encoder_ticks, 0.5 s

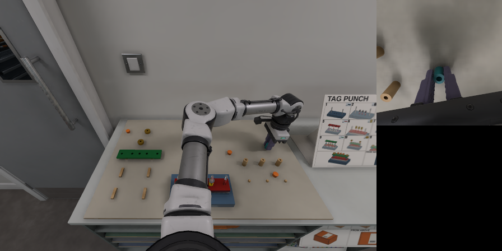R joints -1 95 97 77 -97 -85 15, 721 -366 908, -1 1 -100, 100 -1 -1, 17. Torso joints 656. Base. Head 0 42. Camera 254 0 1454, 74 0 -67, 0 -100 0
2039,3127,3149,2923,948,1079,2219,17,656,0,0,2048,2047,2527

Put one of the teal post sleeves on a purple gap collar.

2015,3142,3132,2961,939,1064,2204,0,656,0,0,2048,2047,2528
